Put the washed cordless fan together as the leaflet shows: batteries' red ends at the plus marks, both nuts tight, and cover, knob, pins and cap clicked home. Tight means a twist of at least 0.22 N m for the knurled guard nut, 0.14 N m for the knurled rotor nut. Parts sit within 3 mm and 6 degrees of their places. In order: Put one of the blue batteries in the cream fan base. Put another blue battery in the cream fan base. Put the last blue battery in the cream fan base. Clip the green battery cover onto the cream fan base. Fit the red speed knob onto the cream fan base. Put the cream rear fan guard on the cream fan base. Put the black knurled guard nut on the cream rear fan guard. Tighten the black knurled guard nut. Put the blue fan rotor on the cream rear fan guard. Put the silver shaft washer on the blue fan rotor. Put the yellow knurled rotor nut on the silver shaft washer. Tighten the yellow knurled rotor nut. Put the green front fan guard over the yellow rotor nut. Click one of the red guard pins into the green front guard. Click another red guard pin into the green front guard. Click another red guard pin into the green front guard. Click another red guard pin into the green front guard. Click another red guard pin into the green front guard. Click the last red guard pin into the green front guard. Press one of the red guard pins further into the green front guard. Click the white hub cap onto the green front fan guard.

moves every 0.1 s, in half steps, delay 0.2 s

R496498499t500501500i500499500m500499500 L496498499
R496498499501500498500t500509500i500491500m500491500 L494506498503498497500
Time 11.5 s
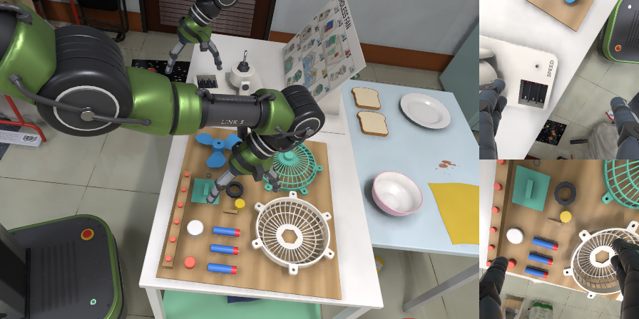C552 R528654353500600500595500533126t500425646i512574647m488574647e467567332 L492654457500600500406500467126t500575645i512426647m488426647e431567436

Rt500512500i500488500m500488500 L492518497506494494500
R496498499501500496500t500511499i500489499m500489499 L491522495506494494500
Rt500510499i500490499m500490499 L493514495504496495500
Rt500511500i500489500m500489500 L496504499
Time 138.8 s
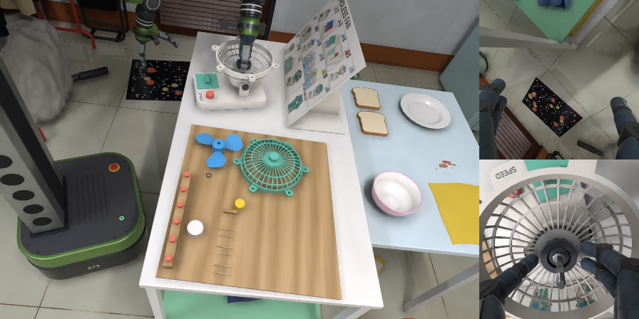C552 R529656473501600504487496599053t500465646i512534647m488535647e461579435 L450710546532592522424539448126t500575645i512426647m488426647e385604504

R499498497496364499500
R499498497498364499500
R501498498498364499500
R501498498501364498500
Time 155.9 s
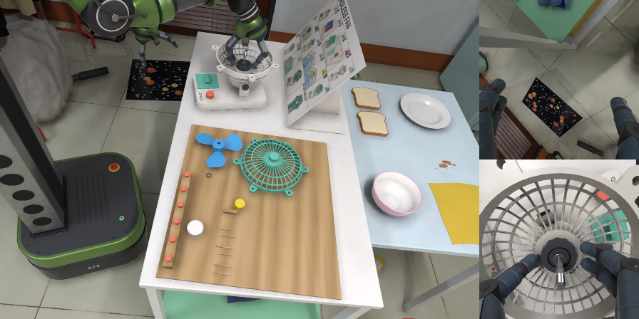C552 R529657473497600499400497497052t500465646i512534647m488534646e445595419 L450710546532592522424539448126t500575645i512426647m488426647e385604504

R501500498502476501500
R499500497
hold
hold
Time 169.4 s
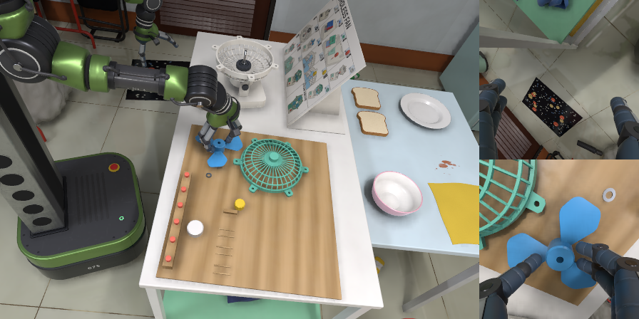C552 R514680409498600499415498448038t500472646i512527646m488527647e416604394 L450710546532592522424539448126t500575645i512426647m488426647e385604504

Rt500505499m500496499
Rt500511496i500492498m500491497
R498498499
R498488499t500510497i500492498m500491498
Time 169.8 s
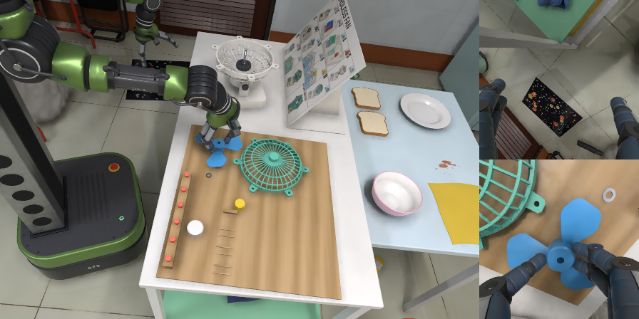C552 R514680409498600499415498448029t500477645i512523646m488523646e416604394 L450710546532592522424539448126t500575645i512426647m488426647e385604504

R498480499m500490498
R498482499m500491498
R498490499t500509498i500493498
hold
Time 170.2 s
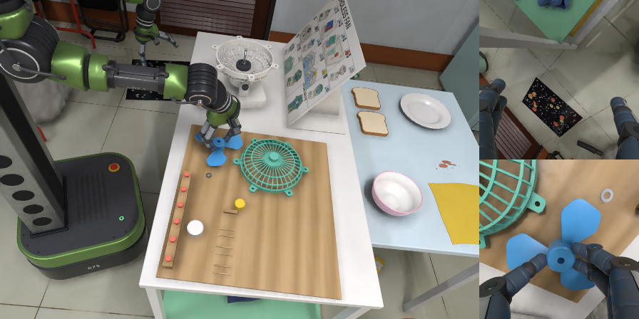C552 R514678409498600499415498448028t500477645i512522646m488523647e415604394 L450710546532592522424539448126t500575645i512426647m488426647e385604504

Rt500508498i500494498m500492498
Rt500507498m500493498
Rt500506498i500495498
R498492499i500495499 L498494499
R498480499e500482500 L498482499e502482501
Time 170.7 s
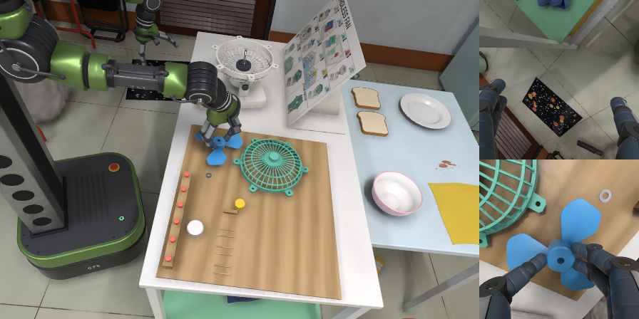C552 R514678409498600499415498448029t500477645i512522646m488523647e415604394 L450710546532592522424538448126t500575645i512426647m488426647e385604504

R498464499t500507498e500466500 L498466499e502466501
R498456499e502454501 L498456499e503454503
R498462499e502458501 L498460499e504458501
R498476499
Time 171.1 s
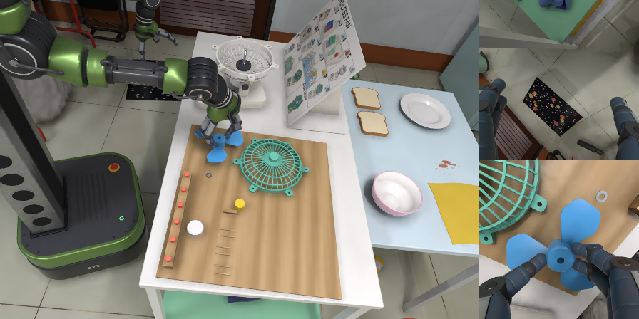C552 R514673409498600499415498448029t500477645i512523646m488523647e415600394 L450705546532592522424539448126t500575645i512426647m488426647e385600504

hold
hold
hold
R497482501500494500500
R499462504500488500500
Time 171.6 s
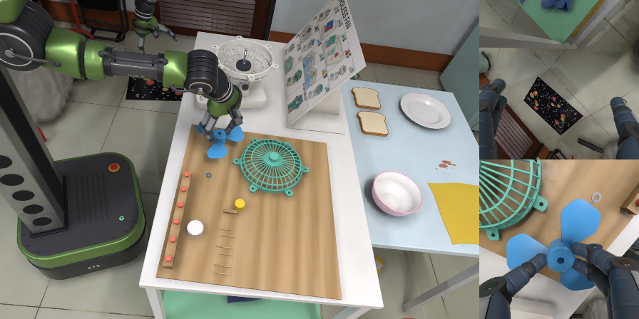C552 R514670409498600499415498448029t500477645i512523646m488523647e415597394 L450703546532592522424538448126t500575645i512426647m488426647e385596504

R500436511500474500500
R502416520500460500500
R506402536500444500500
R511396555500430500500i500494498
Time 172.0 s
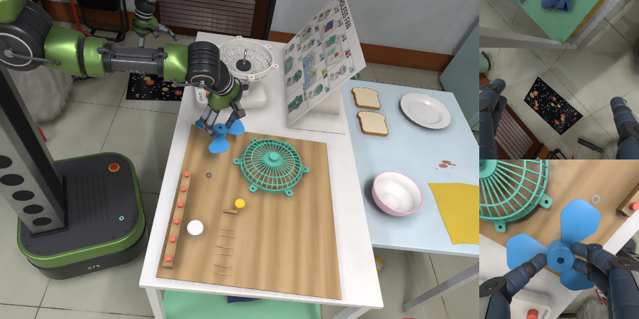C552 R514662411498600499422498437029t500477645i512523646m488523647e415597394 L450703546532592522424539448126t500575645i512426647m488426647e385596504

R514400569500422500500
R517410578500418500500
R517424584502416501500t500508498
R517436591501416503500i500494498m500492498
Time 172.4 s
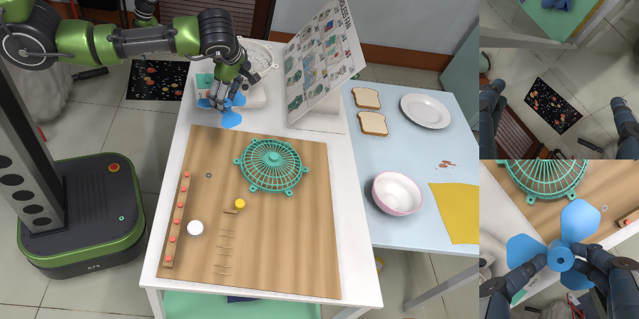C552 R516645421500600498455498411029t500477645i512522646m488523647e423596395 L450703546532592522424539448126t500575645i512426647m488426647e385596504

R518446595501416503500
R521454598499416502500
R521462603500416500500
R522470607500416500500
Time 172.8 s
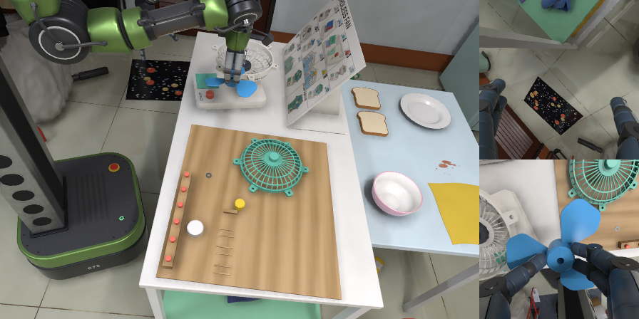C552 R520635437500600497503497400029t500477645i512522646m488523647e437593400 L450703546532592522424539448126t500575645i512426647m488426647e385596504

R522478614502418501500
R522486618501420503500
R522494614501430503500
R519502602500440500500
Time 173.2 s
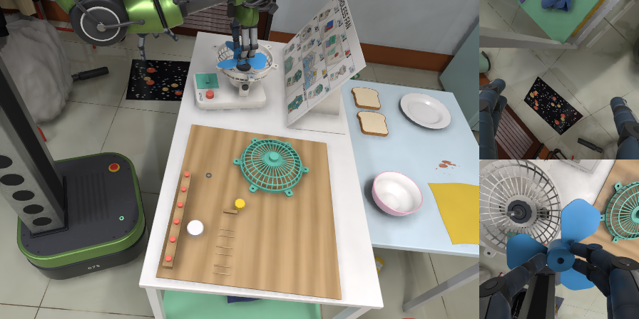C552 R524632456502600497550497414029t500477645i512522646m488523647e453586410 L450703546532592522424539448126t500575645i512426647m488426647e385596504

R516512582500456500500
R510518561501470498500
R506524536502484501500
R501524515
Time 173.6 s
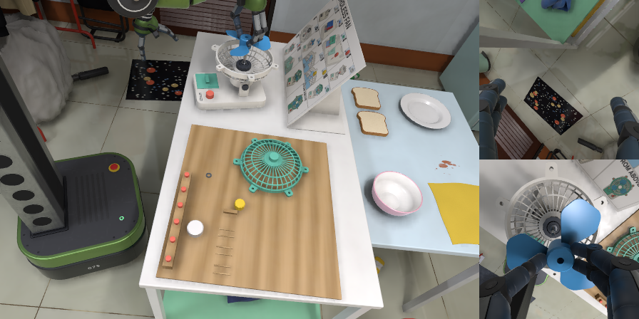C552 R528633472502600497573497432029t500477645i512522646m488523647e463577421 L450703546532592522424538448126t500575645i512426647m488426647e385596504

R499518502
R499508497501500498500
hold
hold
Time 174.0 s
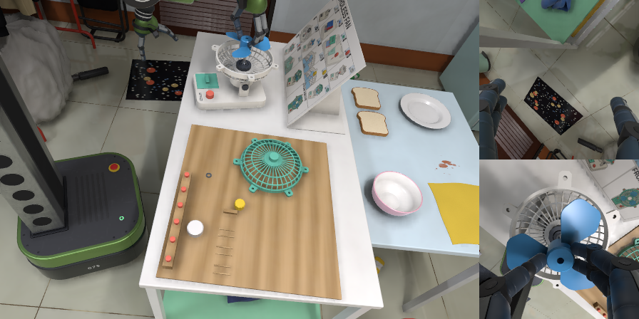C552 R528637474501600498576498435029t500477645i512522646m488523647e465575422 L450703546532592522424539448126t500575645i512426647m488426647e385596504

hold
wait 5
R499500497502500501500
R501504496
R501504496
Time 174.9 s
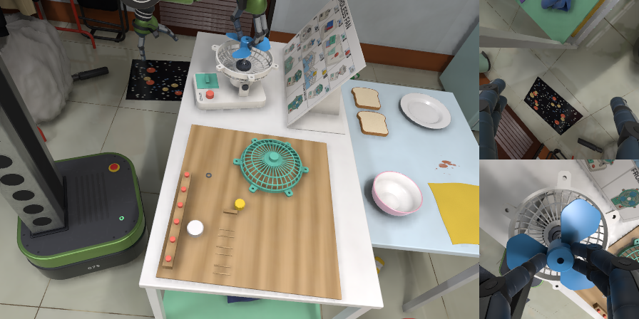C552 R528637474502600498576497435029t500477645i512522646m488523647e464576422 L450703546532592522424539448126t500575645i512426647m488426647e385596504

hold
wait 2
R498504499
R498510499
R498514499
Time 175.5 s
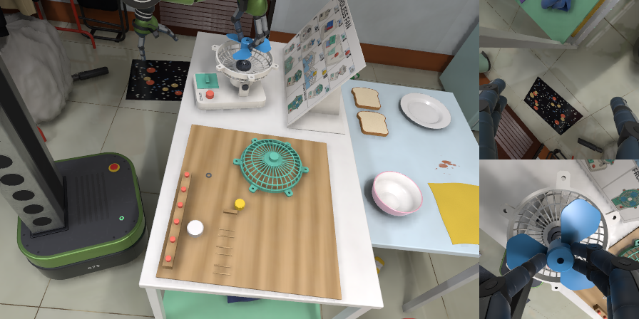C552 R529638474502600499576498435029t500477645i512522646m488523647e465575422 L450703546532592522424539448126t500575645i512426647m488426647e385596504

R498516499
R496520499
R496526499
R496534499
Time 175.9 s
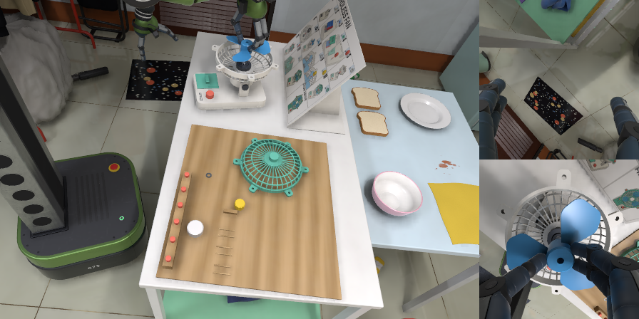C552 R529641474502600499576498435029t500477645i512522646m488523647e465575422 L450703546532592522424538448126t500575645i512426647m488426647e385596504

R498538499
R498538499
R498530499
R498520499
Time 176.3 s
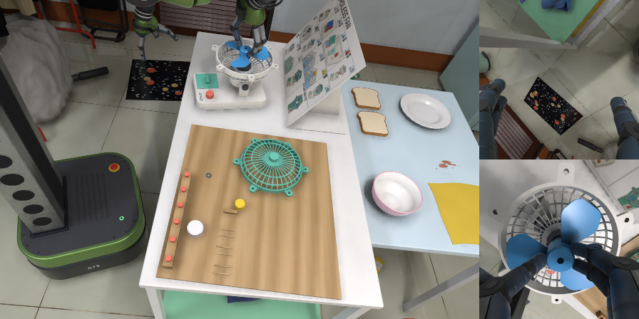C552 R529647474502600499576498435029t500477645i512522646m488523647e466574423 L450703546532592522424539448126t500575645i512426647m488426647e385596504

hold
hold
hold
Rt500505499i500495499m500494498
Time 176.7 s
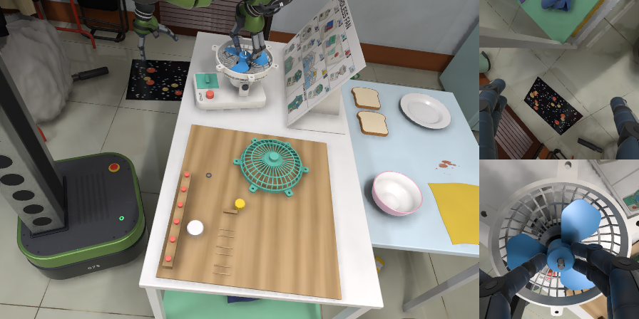C552 R529650474502600499576498435028t500477645i512522646m488523647e467573423 L450703546532592522424539448126t500575645i512426647m488426647e385596504

Rt500502500i500498500m500498500
Rt500499500i500501500m500501500
Rt500498500i500502500m500502500
Rt500496500i500503500m500503500
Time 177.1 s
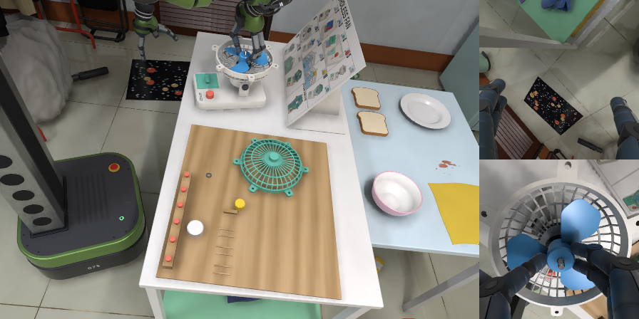C552 R529650474502600499576498434030t500476645i512523646m488523647e467573423 L450703546532592522424539448126t500575645i512426647m488426647e385596504

R497500497t500496500i500504500m500504500
Rt500496500
Rt500497500
R499496497t500497500
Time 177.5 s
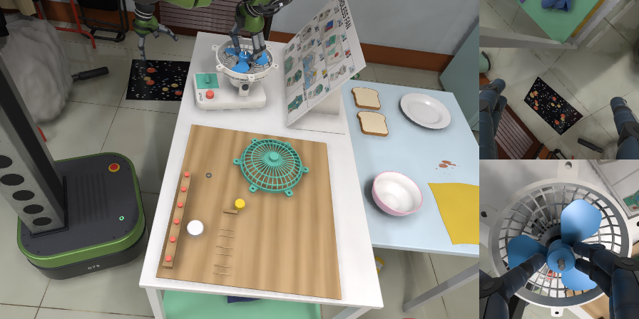C552 R529650474502600499576498435037t500473645i512527646m488527647e467574423 L450703546532592522424538448126t500575645i512426647m488426647e385596504

R498482499
R498464499
R498452499t500501500m500501500
R499450497t500501501i500501500
